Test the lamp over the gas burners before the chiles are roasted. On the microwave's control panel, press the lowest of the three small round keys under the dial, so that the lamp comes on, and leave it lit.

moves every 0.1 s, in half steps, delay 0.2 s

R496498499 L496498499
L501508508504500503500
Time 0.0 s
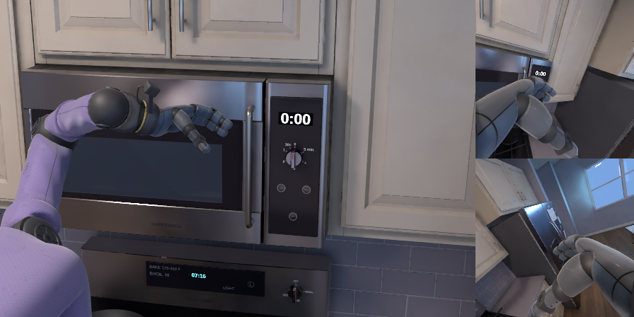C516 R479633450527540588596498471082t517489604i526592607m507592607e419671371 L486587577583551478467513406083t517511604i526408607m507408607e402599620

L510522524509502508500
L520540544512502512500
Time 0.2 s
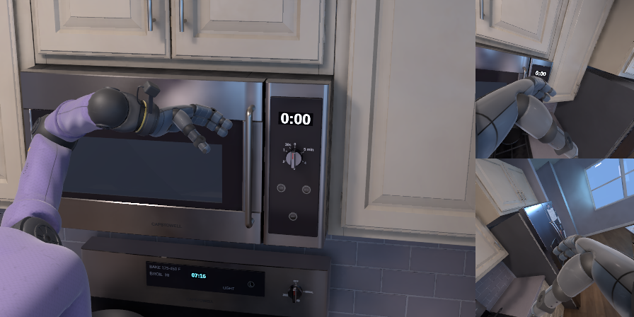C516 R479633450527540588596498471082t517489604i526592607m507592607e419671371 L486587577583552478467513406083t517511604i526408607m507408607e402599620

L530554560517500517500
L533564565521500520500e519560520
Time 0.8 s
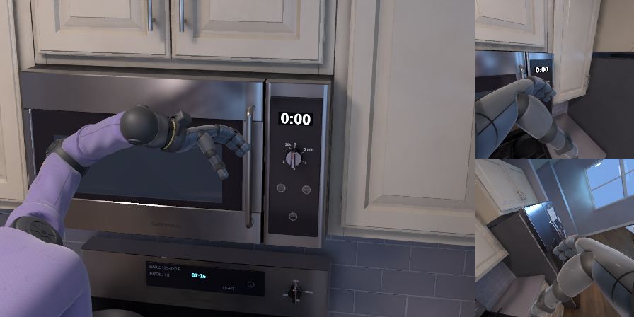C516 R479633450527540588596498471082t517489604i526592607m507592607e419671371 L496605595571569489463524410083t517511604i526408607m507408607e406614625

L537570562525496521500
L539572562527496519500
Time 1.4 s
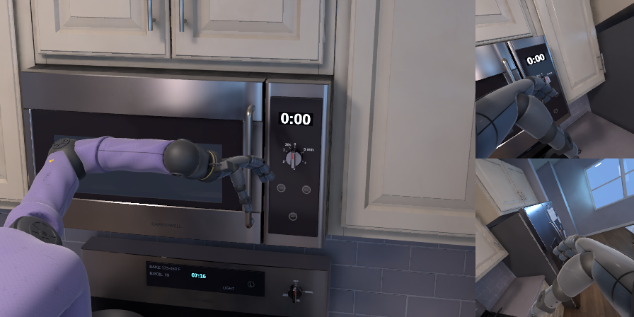C516 R479633450527540588596498471082t517489604i526592607m507592607e419671371 L509629616555583514459541418083t517511604i526408607m507408607e407614625

L541568554526490513500
L537564552524492513500
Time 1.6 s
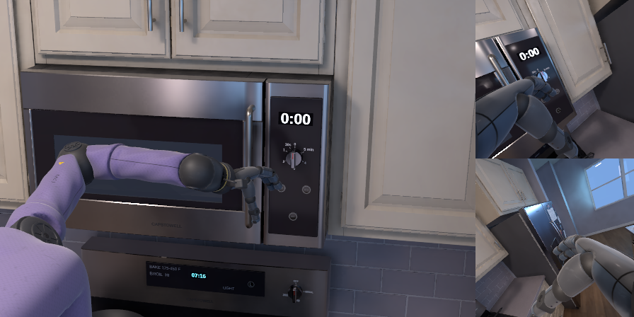C516 R479633450527540588596498471082t517489604i526592607m507592607e419671371 L514637623548584524459546421083t517511604i526408607m507408607e412617625

L534556545523492510500
L528546538521492508500
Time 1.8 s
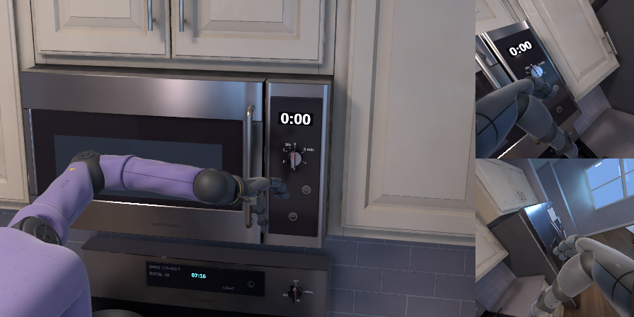C516 R479633450527540588596498471082t517489604i526592607m507592607e419671371 L518645630543584534459551425083t517511604i526408607m507408607e417622626

L521536528517492507500
L514526521511494504500
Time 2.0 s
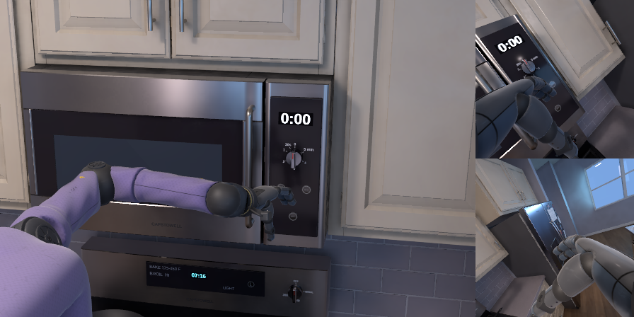C516 R479633450527540588596498471082t517489604i526592607m507592607e419671371 L522651635538582542459556428083t517511604i526408607m507408607e422628625

L510518514508496501500
L505508507
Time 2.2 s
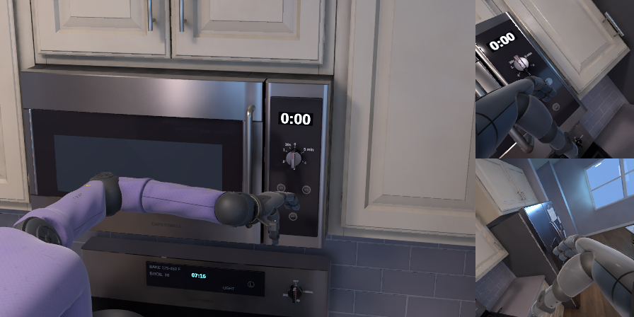C516 R479633450527540588596498471082t517489604i526592607m507592607e419671371 L525655638535581547459558430083t517511604i526408607m507408607e426633625

L500500500502500500500
hold
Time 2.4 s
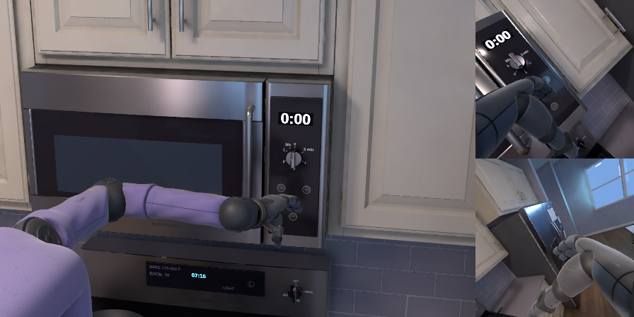C516 R479633450527540588596498471082t517489604i526592607m507592607e419671371 L526657640534580550460560431083t517511604i526408607m507408607e427636624

hold
hold
hold
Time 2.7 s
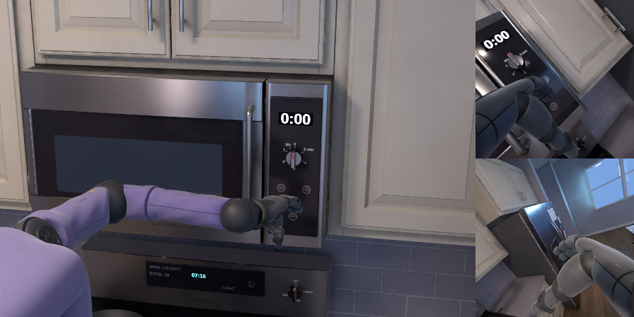C516 R479633450527540588596498471082t517489604i526592607m507592607e419671371 L526657640534580550460560431083t517511604i526408607m507408607e428637624

hold
L494494497
L492492497
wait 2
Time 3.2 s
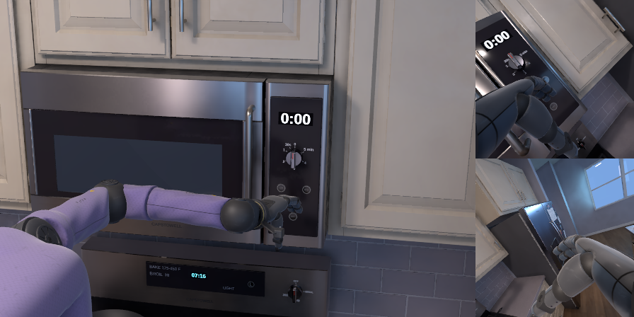C516 R479633450527540588596498471082t517489604i526592607m507592607e419671371 L526657640534580550460560431083t517511604i526408607m507408607e428637624

hold
L499520508
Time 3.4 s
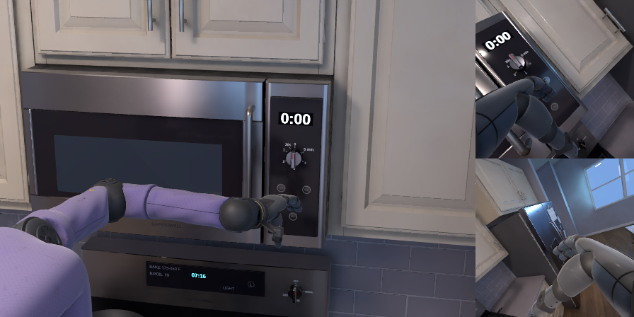C516 R479633450527540588596498471082t517489604i526592607m507592607e419671371 L526656640534580550460560431083t517511604i526408607m507408607e428637624

L501540516
L501538516
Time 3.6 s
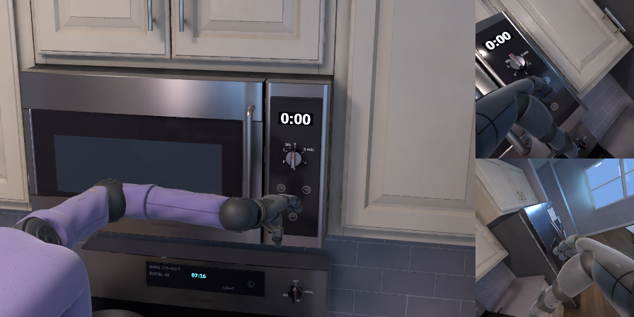C516 R479633450527540588596498471082t517489604i526592607m507592607e419671371 L526657640534580550460560431083t517511604i526408607m507408607e428637624

L499524514
L498510512
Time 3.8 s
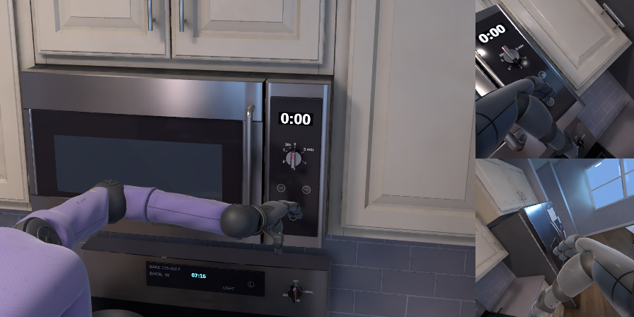C516 R479633450527540588596498471082t517489604i526592607m507592607e419671371 L526662642534580550460560431083t517511604i526408607m507408607e428637624

L500500510
L500496510
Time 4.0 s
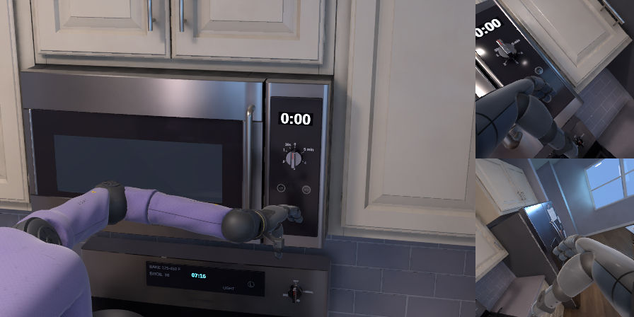C516 R479633450527540588596498471082t517489604i526592607m507592607e419671371 L527665644534580550460560431083t517511604i526408607m507408607e428638624

L499496508
L498496510
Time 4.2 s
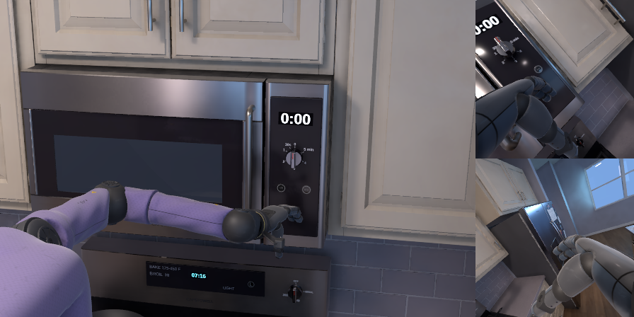C516 R479633450527540588596498471082t517489604i526592607m507592607e419671371 L527665645534580550460560431083t517511604i526408607m507408607e428638624

L498496510
hold
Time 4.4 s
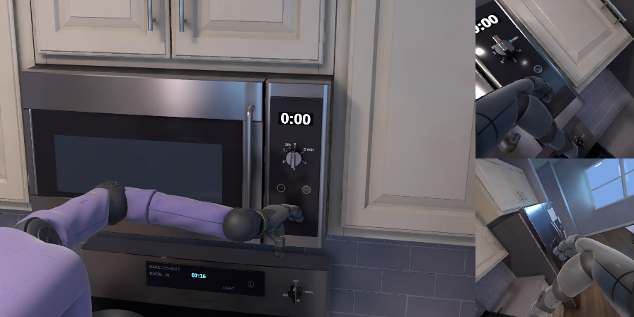C516 R479633450527540588596498471082t517489604i526592607m507592607e419671371 L527665646534580550460560431083t517511604i526409607m507409607e428638624

hold
L497498506m500497500
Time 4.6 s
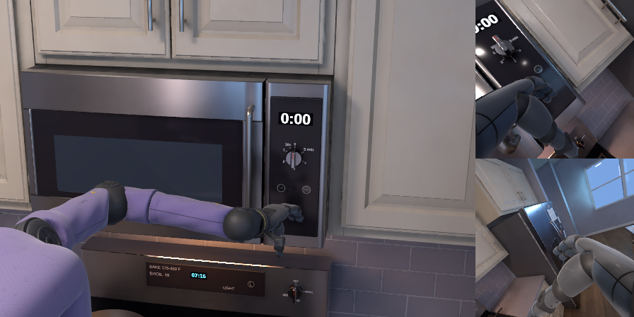C516 R479633449527540588596498471082t517489604i526592607m507592607e419671371 L527664646534580550460560431083t517511604i526410607m507410607e428638624

hold
L495498503m500496499
L492498488
L487498469m500496499
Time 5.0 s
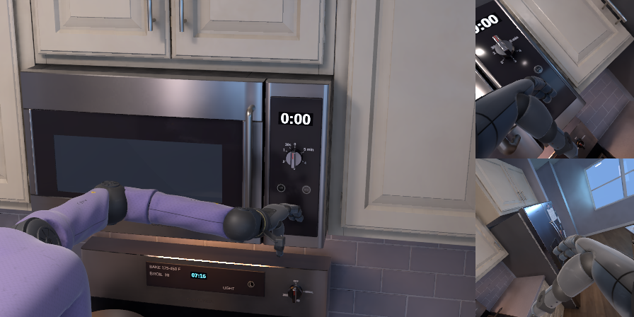C516 R479633449527540588596498471082t517489604i526592607m507592607e419671371 L527664646534580550460561431083t517511604i526410607m507410607e428638624

L476496443
L464494420m500499500
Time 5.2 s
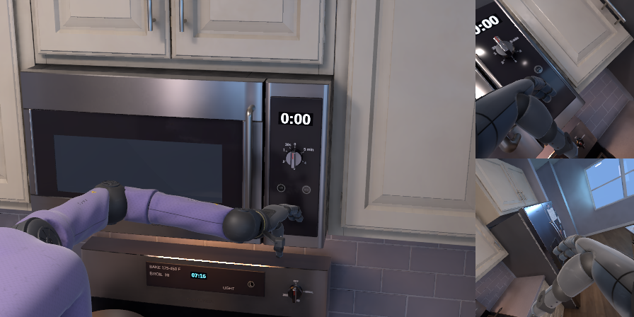C516 R479633450527540588596498471082t517489604i526592607m507592607e419671371 L527664645534580550460560431083t517511604i526408607m507408607e428638624

L451494412m500501500
L445496413
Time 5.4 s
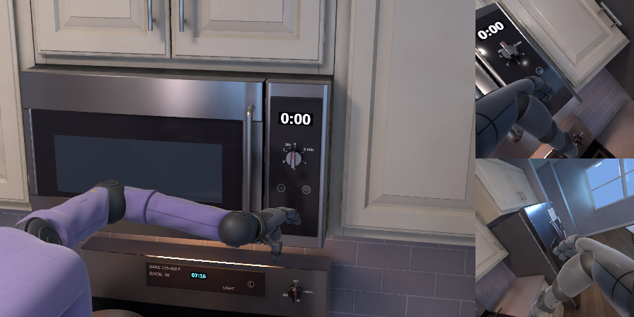C516 R479633450527540588596498471082t517489604i526592607m507592607e419671371 L524664638534580550460560431083t517511604i526407606m507407606e427638624

L441496422
L443498435
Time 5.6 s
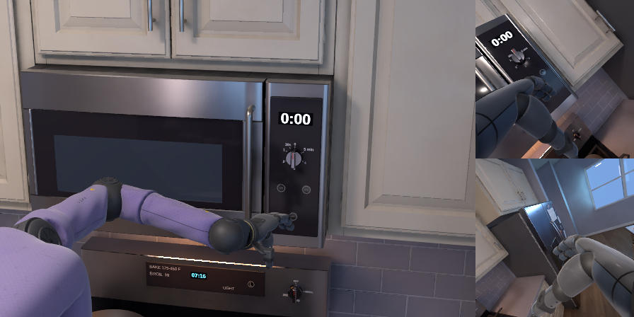C516 R479633450527540588596498471082t517489604i526592607m507592607e419671371 L519664629534580550460560431083t517511604i526408606m507408606e427636624

L452498450
L463498467
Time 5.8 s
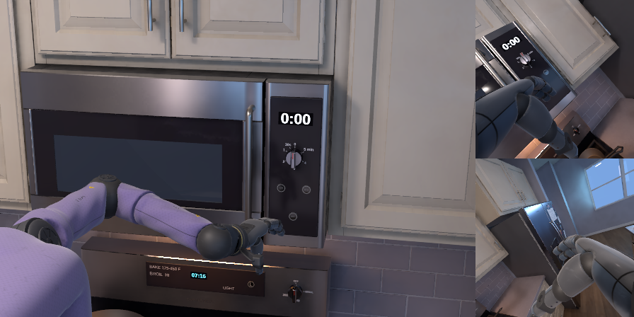C516 R479633450527540588596498471082t517489604i526592607m507592607e419671371 L513664621534580550460561431083t517511604i526408606m507408606e426635624

L479496482
hold
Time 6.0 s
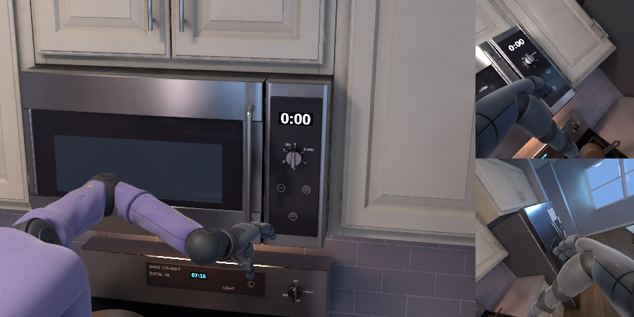C516 R479633450527540588596498471082t517489604i526592607m507592607e419671371 L509664616534580550460560431083t517511604i526408606m507408606e425634625

hold
hold
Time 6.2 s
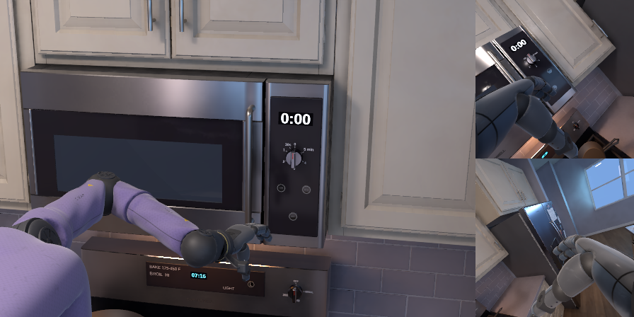C516 R479633450527540588596498471082t517489604i526592607m507592607e419671371 L508664614534580550460560431083t517511604i526408606m507408606e425633625

hold
hold
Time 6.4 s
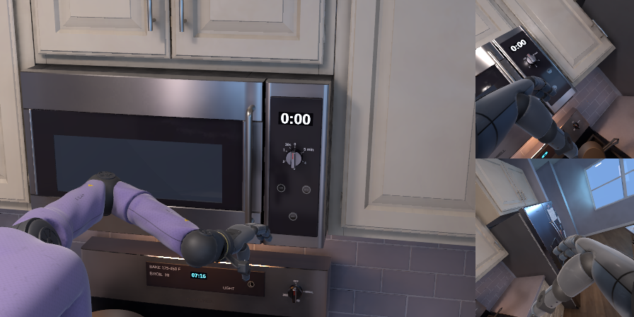C516 R479633450527540588596498471082t517489604i526592607m507592607e419671371 L508664614534580550460560431083t517511604i526408606m507408606e425633625

hold
hold
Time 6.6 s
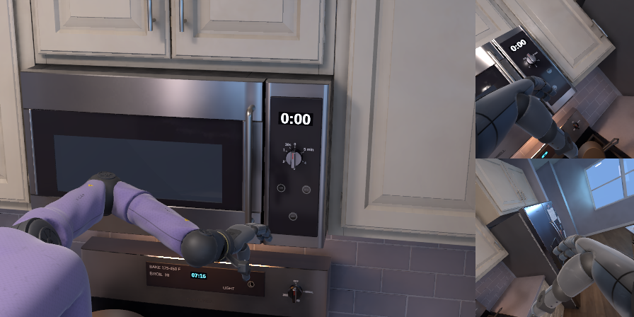C516 R479633450527540588596498471082t517489604i526592607m507592607e419671371 L508664614534580550460560431083t517511604i526408606m507408606e425633625

hold
hold
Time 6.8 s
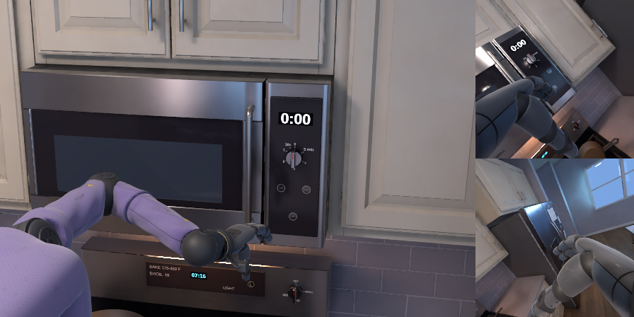C516 R479633450527540588596498471082t517489604i526592607m507592607e419671371 L508664614534580550460560431083t517511604i526408606m507408606e425633625

hold
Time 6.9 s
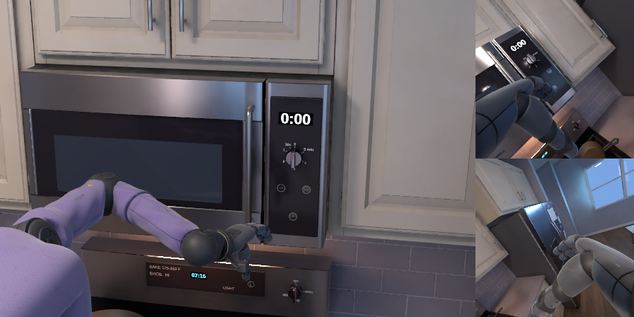C516 R479633450527540588596498471082t517489604i526592607m507592607e419671371 L508664614534580550460560431083t517511604i526408606m507408606e425633625

hold
hold
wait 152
done
